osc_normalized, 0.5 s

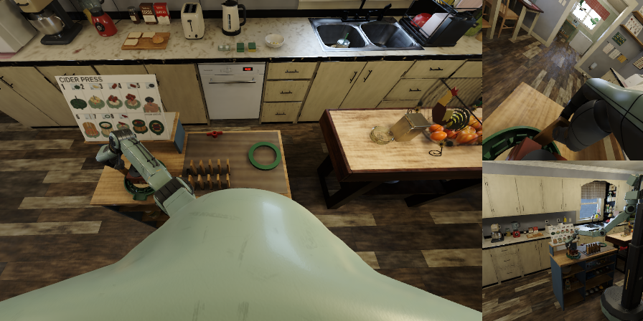R 490 610 971, 2 9 -100, 5 99 9, 0, tips 21 44 148, 23 68 150, 8 55 76, -14 51 68. Base. Camera 96 2 1743, 50 1 -87, 3 -100 0

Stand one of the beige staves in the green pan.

[-0.003, 0.000, -0.118, 0.000, 0.000, 0.000, 1.00, 0.000, 0.000, 0.000, 0.000, 0.000, 0.000, 0.000, 0.000, 0.000, 0.000, 0.000, 0.000, 0.000, 0.000, 0.000]
